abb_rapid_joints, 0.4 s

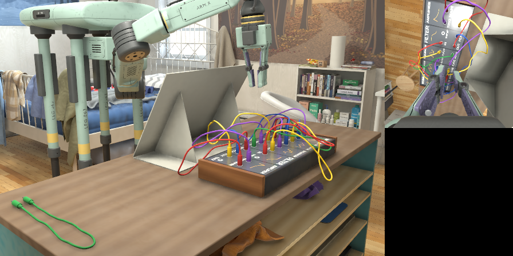R joints 45 116 -74 74 112 -105 115, 783 -12 240, 8 7 -99, -97 -20 -9, 18. Torso joints 602. Base. Camera 1338 -927 368, -64 73 -24, 76 65 0
MoveAbsJ [44.6,115.6,-74.3,74.0,112.0,-104.7,115.1], vmax, fine, tool0;
g_MoveTo 17.5;
Set_torso [602.0];
Set_base [0.0,0.0,0.0];

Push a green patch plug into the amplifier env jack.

MoveAbsJ [55.4,113.1,-72.0,71.9,108.2,-107.9,86.0], vmax, fine, tool0;
g_MoveTo 17.6;
